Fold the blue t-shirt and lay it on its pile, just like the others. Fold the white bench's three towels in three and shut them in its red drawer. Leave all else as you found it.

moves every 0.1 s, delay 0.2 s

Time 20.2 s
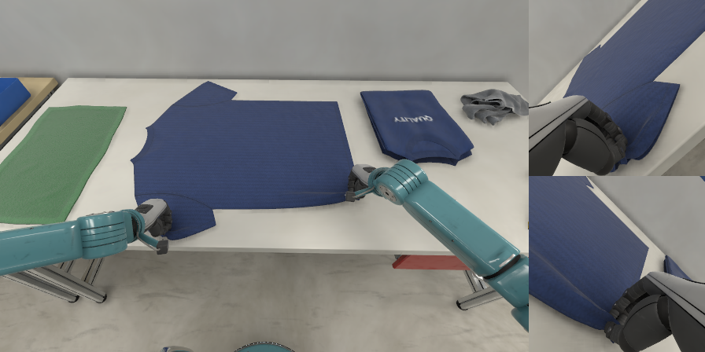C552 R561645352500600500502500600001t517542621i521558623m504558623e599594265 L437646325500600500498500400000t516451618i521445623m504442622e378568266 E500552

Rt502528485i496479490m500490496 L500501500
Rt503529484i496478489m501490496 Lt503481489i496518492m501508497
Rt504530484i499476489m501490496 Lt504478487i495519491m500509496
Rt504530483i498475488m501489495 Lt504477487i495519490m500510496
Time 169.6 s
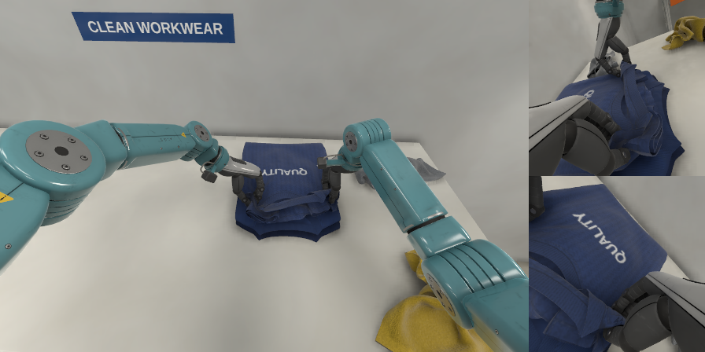C542 R543621370500596473492527596005t514537623i521557624m504557623e569583293 L490621366512597480414500449003t515461623i521442624m504443623e437546306 E500541

R500501498501500499500t502508497i500496499 L499500499503500502500t501493498i499505498m500501500e492497500
R500501498502500499500t502507498m500499501 L499500499503500502500t500501500i499500500m500498501e492496500
R500501498502500500500t501505499i500498500m500500501 L499500498503500501500t500506502i500497501m500496502
R501502497502500500500t501499500i500503501m500503501 L499500499503500501500t500508502i500495501m500494502
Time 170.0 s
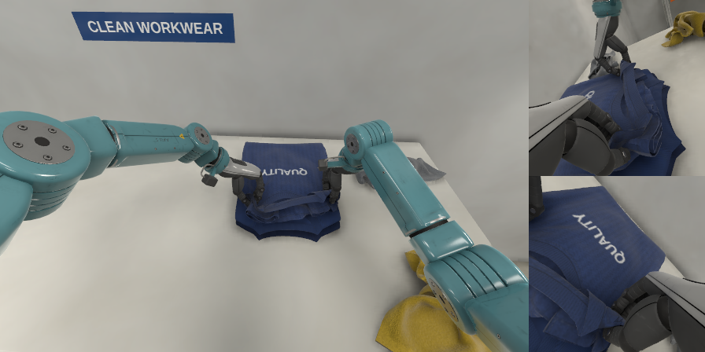C542 R543621369500597476492524597005t515537623i521557624m504557624e570585291 L490621366510599486414501449003t515461623i521442624m504443623e434543306 E500541

R501501498502500500500t500495501i500505501m500505501 L499499499504501501500t500508502i501495501m500494502
R501501497502500500500t500495501 L499500498504501501500t500504500i500497500e494497500
R501501497502500500500t500493501i500506501m500506501 L499500499503500502500t500503500i500498500m500495501
R501500498502500499500t500496500 L498500499503500502500m501497500e494497499
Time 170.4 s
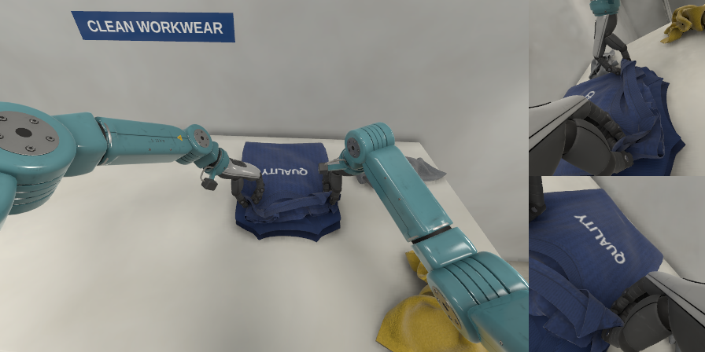C542 R543621369500598479492521597010t515535624i521560625m504560625e571586290 L489621366508599490414502449015t515468625i521438625m504438625e432541306 E500541

R501500498502500499500t500496500i500506501m500506501 L499500498503500501500t500503500i500498500m501495500e493497499
R500501497502499500500t500499500m500504500 L498500498503500501500t500502500e494496499
R500501497502499500500t500498500i499506500m500505500 L498499498503500501500t500503500i500498500m500496500e495495499
R500500497502500500500t500498500m500504500 L498499498504500501500i500498500
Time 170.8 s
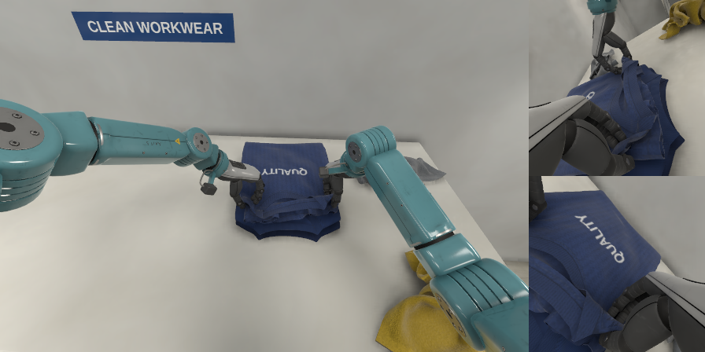C542 R543621368501598482492518598022t515528624i521566626m504566626e573589288 L489621365506600495414503449023t515471625i521435625m505433626e429539306 E500541

R500501497t500497500i499506500m500505500 L498500498504500502500t500503500i500497500m499499500
R501501496502500500500t500497500i500504500m500504500 L497500498503500502500
R501500495t500496500i500505500m500505500 L497500497t500503500i500497500m500499500
R501500494503499500500t500496500m500504500 L495500497500500501500
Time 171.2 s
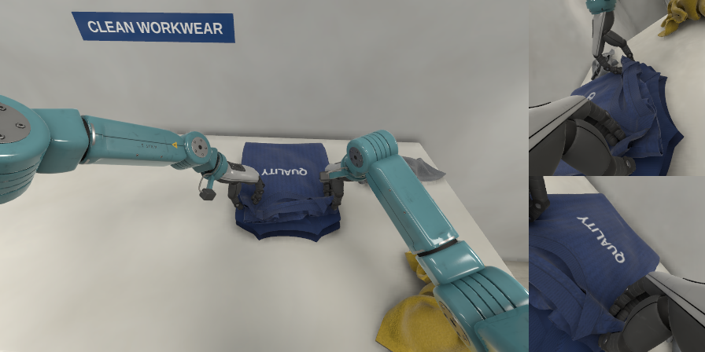C542 R543621367501599485491515598028t515527624i520570625m504570625e574590287 L488621365504600500414504450028t515474625i521432626m504430626e427537306 E500541

R501501492503499500500t500496500i501504500m500504500 L493500496t500504500i500497500m500498500
R502501490503500500500t500496500i501504499m501504500 L492500495499500502500t500502500i500499500
R502501489502500500500 L491500494t500504500i500496500m500497500
R502500489502499500500t501497500m500502500 L491500494t501502500i500499500m500499499
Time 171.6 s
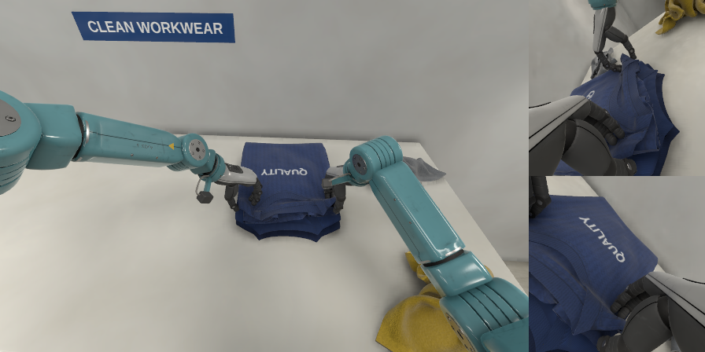C542 R544621364501599490490510599040t515522624i521577626m504576625e577594282 L485621363502600501414503450034t515477625i521428626m504428626e425534305 E500541

R501500489502499501500 L492500494t501504500i500497500m500497499
R501501489502500501500i500498501m500499500 L492500494
R502501489502500500500t500499500i500497501m500497500 L493500494t500502500
R502501489t500502500i499500501m500500499 L493500494m500499500
